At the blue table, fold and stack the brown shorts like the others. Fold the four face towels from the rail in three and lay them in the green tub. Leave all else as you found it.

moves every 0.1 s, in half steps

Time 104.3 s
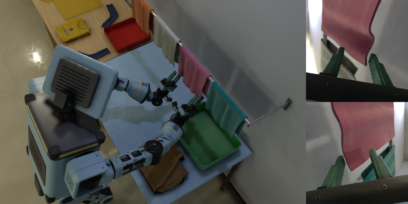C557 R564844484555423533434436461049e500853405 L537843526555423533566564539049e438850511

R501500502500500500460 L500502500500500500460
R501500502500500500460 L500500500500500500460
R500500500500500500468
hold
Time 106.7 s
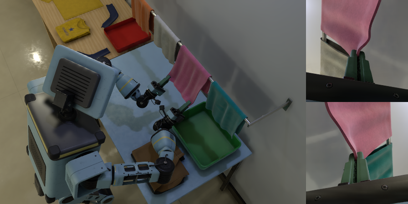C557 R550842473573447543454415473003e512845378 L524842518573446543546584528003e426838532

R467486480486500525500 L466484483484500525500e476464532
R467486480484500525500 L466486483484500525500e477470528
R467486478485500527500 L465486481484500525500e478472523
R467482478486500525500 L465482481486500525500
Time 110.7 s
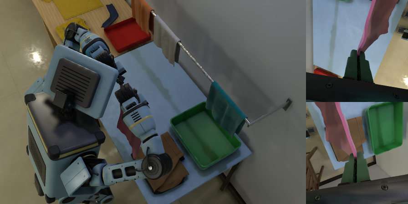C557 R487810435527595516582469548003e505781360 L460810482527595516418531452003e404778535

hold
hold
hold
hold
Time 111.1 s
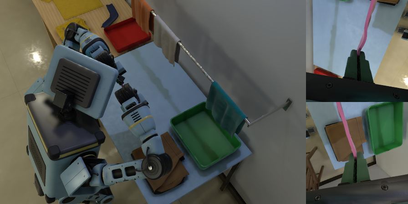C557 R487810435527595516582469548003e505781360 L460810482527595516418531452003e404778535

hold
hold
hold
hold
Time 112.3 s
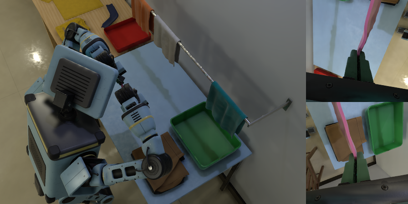C557 R487810435527595516582469548003e505781360 L460810482527595516418531452003e404778535

hold
hold
hold
hold
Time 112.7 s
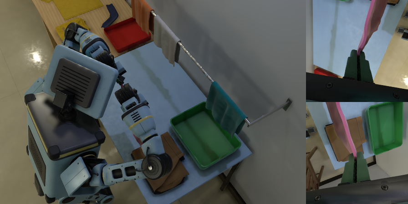C557 R487810435527595516582469548003e505781360 L460810482527595516418531452003e404778535

hold
hold
hold
hold
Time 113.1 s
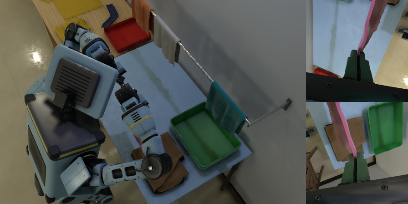C557 R487810435527595516582469548003e505781360 L460810482527595516418531452003e404778535

hold
hold
hold
hold
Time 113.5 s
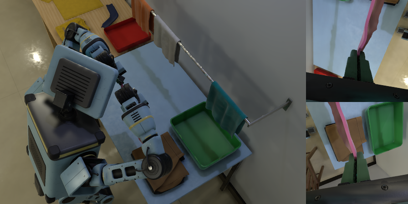C557 R487810435527595516582469548003e505781360 L460810482527595516418531452003e404778535

hold
hold
R501502518501500498500 L504502520501500498500
R505506538503500495500 L507504540503500495500
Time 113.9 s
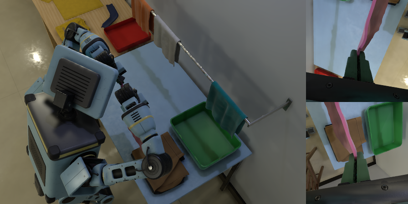C557 R488810437528595517582468548003e505780361 L461810483528595517418532452003e403779536

R506506550503500495500 L506506550503500495500
R506506550503500495500 L506508548503500495500
R507506546503500495500 L507506546503500495500
R508506543505500494500 L507504546503500495500
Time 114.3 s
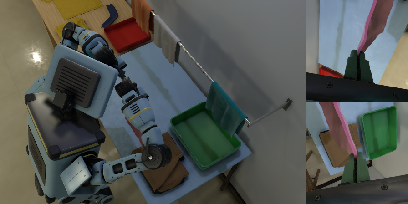C557 R489812447532593518580464547003e504780370 L462812494532593518420537453003e398783541

R507504546505500494500 L507506546505500494500
R507506546505500494500 L507508546504500493500
R507508544504500493500 L507508544504500493500
R508510541502500493500 L508510541503500495500
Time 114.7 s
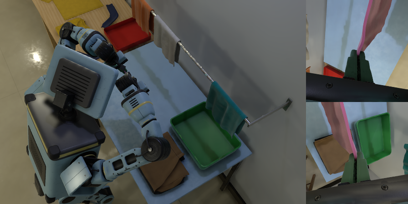C557 R490813457536591521578458546003e503780378 L463813504536591521422542454003e393788545

R510510541503500495500e493498527 L509510539503500495500
R510512541505500494500 L510510541504500493500e476510511
R510510541504500493500 L508510541504498493500e477514513
R507510540504500493500 L508510541504500493500e479516512
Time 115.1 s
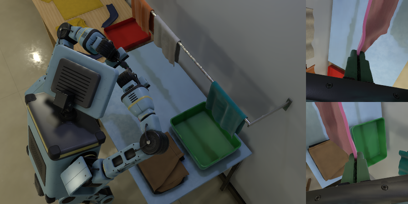C557 R493815467540589523577454545003e502780384 L465815513540589523424546455003e388791548

R508512541504500493500 L508514541505500494500
R509510539505500494500 L509510539505500494500
R505506524503498497500 L507506523503500495500
hold
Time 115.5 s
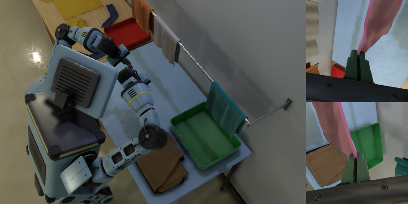C557 R494818474542587525575451544003e501781390 L467818521543587525425550456003e385794551

L499498498
hold
hold
hold
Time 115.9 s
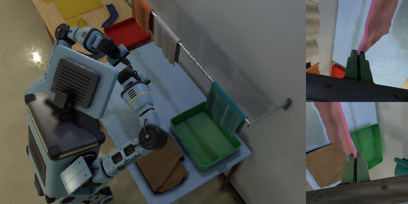C557 R494818474543587526575450544003e501781390 L467818520543587525425550456003e385794551

hold
hold
hold
hold
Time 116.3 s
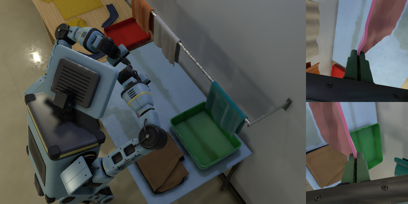C557 R494818474542587526575450544003e501781390 L467818520543587525425550456003e385794551

hold
hold
hold
hold
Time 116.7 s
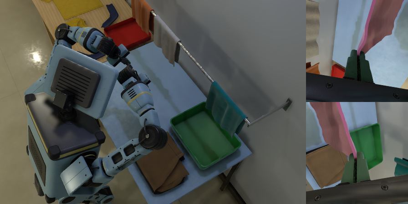C557 R494818474542587526575450544003e501781390 L467818520543587525425550456003e385794551

hold
hold
hold
hold
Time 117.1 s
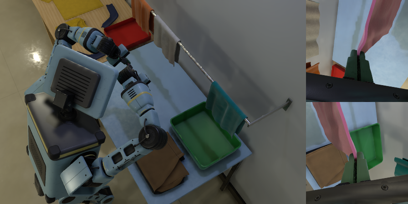C557 R494818474543587526575450544003e501781390 L467818520543587525425550456003e385794551

hold
hold
hold
hold
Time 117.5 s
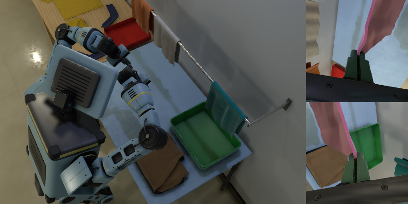C557 R494818474543587526575450544003e501781390 L467818520543587525425550456003e385794551

hold
hold
hold
hold
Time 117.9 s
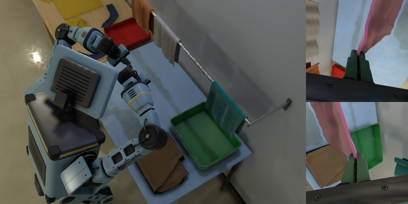C557 R494818474542587526575450544003e501781390 L467818520543587525425550456003e385794551

hold
hold
hold
hold
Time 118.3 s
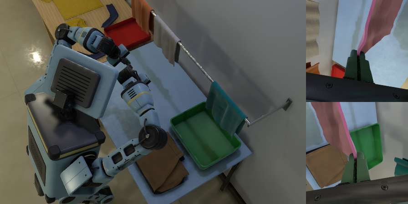C557 R494818474542587526575450544003e501781390 L467818520543587525425550456003e385794551

hold
hold
hold
hold
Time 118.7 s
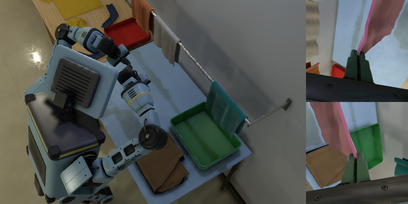C557 R494818474542587526575450544003e501781390 L467818520543587525425550456003e385794551

R508516512501500496500 L506516513501500498500
R514532527503500495500 L514532527503500495500
R516538535505500494500 L518540534503500495500
R518536532504500493500 L516538533503500495500
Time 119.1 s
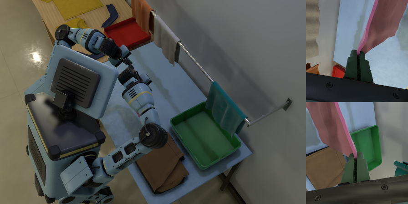C557 R496823479545585527573448544003e501784393 L469823525545585527426552457003e384798552

R517538530504500493500 L515538531504500493500
R517536530505500494500 L517536530504500493500
R527534528505500494500 L527534528504500493500
R536532525504500493500 L536534525504500493500
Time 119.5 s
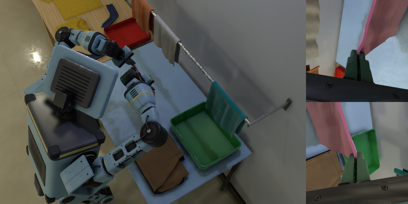C557 R501831485549582529571443542003e502789397 L474831532549582529429557458003e382804554

R540532522505500490500e502514508 L540532522506500492500e511512501
R540530522505500490500 L540530522505500490500
R540530524506500492500 L540530522505500490500
R540534524504500493500 L538534524506500492500
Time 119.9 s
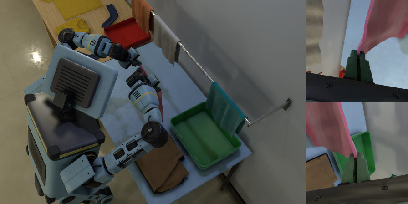C557 R510838491553578532568438540003e503793400 L483838537553578532433562460003e385807554

R538532522504500493500 L538534522504500493500
R535536519504500493500 L535536519502500493500
R532538518504500493500 L532538518504500493500
R532540518504500493500 L533540520505500494500
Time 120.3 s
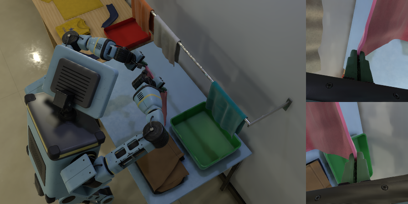C557 R518846495557575533564434538003e504799402 L491846542557575534436566462003e389812554

R533538520505500494500 L533538520505500494500
R535538519505500494500e500520513 L533538520504500493500
R535538519503500495500 L533538520502500493500
R533536520503500495500 L533538520502500493500
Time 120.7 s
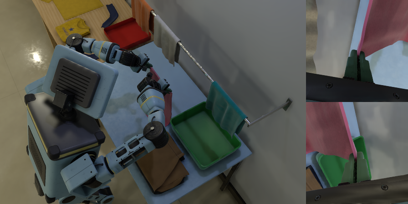C557 R525855500560572535562430536003e504804405 L498855546560572536438570463003e393817553

R532540518504500493500 L532538518505500494500e517516495
R532538518504498493500 L532538518505500494500e519514494
R533538520505500494500 L533536520502500493500
R530536518503500495500 L528538517503500495500
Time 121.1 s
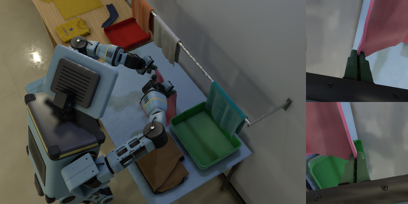C557 R533863504563568537559427534003e503811408 L506864550563569537441573465003e397821552

R518520511 L518520511
R505506503501500498500 L505506503
hold
hold
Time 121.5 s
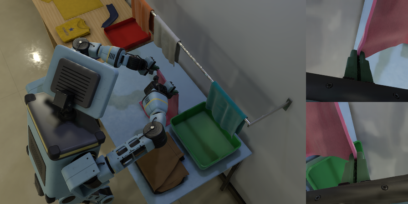C557 R535866506564567538558426534003e503813409 L508866552563568538442574466003e399822551

hold
hold
hold
hold
